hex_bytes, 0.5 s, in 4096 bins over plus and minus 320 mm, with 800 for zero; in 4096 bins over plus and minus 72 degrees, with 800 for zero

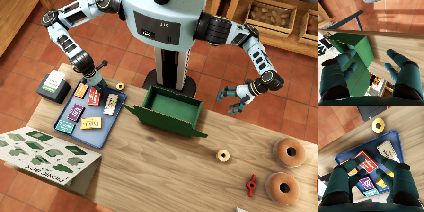R -325 981 470, 0 100 0, 70 0 -71, 23, tips 18 -20 131, 19 20 131, -19 19 131, -19 -20 131. L 273 987 374, -66 74 -14, 69 51 -52, 67, tips 19 42 131, 19 -42 131, -19 -42 131, -19 42 131. Base. Camera 1960, -3 94 35, 100 3 0

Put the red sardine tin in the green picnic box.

7D37F8812800802764A528007B780080084F8008008528008007B4800802802803800800800644800800800800800800800800800800800800800800800
